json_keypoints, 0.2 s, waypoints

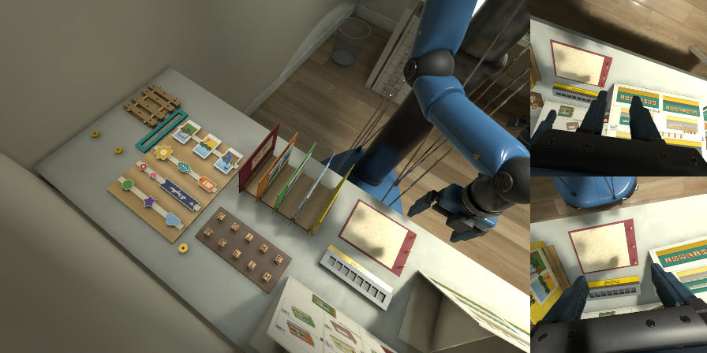R 455 93 210, -1 0 -100, 0 100 0, 94. L 319 158 245, 34 8 -94, -13 99 4, 36. Base. Camera 860 -164 788, -42 -20 -89, -56 83 8
{"right": {"points": [456.1, 92.1, 329.6, 455.4, 35.5, 209.4, 455.5, 149.5, 209.8]}, "left": {"points": [277.5, 147.9, 357.0, 315.3, 185.6, 245.9, 322.4, 130.2, 243.6]}, "base": [0.0, 0.0, 0.000]}

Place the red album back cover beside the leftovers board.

{"right": {"points": [455.5, 92.5, 325.6, 455.4, 35.5, 205.6, 455.4, 149.5, 205.6]}, "left": {"points": [278.4, 148.2, 353.3, 315.2, 185.6, 241.8, 322.5, 130.2, 239.7]}, "base": [0.1, 0.6, 0.000]}
